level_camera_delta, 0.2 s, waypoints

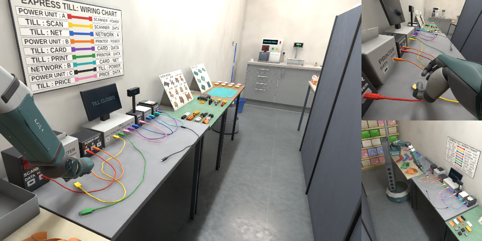R -354 496 682, -46 81 35, 61 0 79, 11, tips 17 29 107, 17 65 108, 6 43 74. Base. Camera 1343, 2 36 93, 100 -5 0

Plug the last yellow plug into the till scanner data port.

R499506501500501501501t500499500i500501500m500500500
